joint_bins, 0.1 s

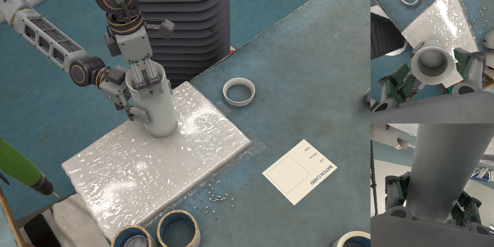R joints 60 48 -85 104 -148 -15 -147, 596 27 112, 41 91 1, -91 41 1, 89. L joints 105 21 -97 83 104 -91 -3, 593 20 207, -1 0 -100, 90 44 -1, 99. Torso joints 242. Camera 1044 241 742, -52 -18 -84, -14 98 -12

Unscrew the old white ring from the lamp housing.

128 128 128 128 128 128 128 180 125 130 132 129 126 127 98 224 128
